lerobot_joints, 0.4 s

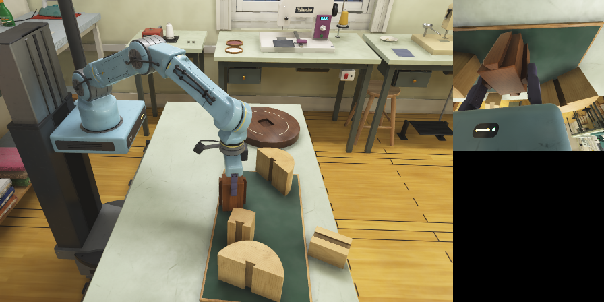R joints 37 58 -2 55 -21 80 -68, 597 -413 948, 0 0 -100, -12 99 0, 65. Torso joints 530. Base. Camera 616 -1179 1558, -4 82 -57, 100 4 0
{"j1.pos": 36.6, "j2.pos": 57.6, "j3.pos": -2.1, "j4.pos": 54.6, "j5.pos": -21.3, "j6.pos": 80.3, "j7.pos": -68.2, "grip.pos": 91, "t1.pos": 530.0, "forward.pos": 0.0, "left.pos": 0.0, "turn_left.pos": 0.0}

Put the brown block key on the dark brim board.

{"j1.pos": 35.4, "j2.pos": 54.3, "j3.pos": -3.2, "j4.pos": 50.6, "j5.pos": -24.0, "j6.pos": 89.7, "j7.pos": -69.8, "grip.pos": 78, "t1.pos": 530.1, "forward.pos": 0.0, "left.pos": 0.0, "turn_left.pos": 0.0}
